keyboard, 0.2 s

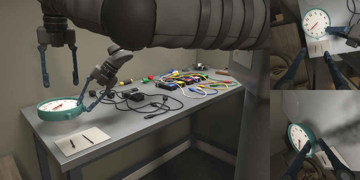R -209 281 741, -61 79 -6, 79 61 5, 28. L -237 147 609, -9 99 12, 94 5 35, 69. Camera 361, -1 29 96, 100 4 0

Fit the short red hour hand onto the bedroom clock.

R> a1 f3 s8 e5 x4
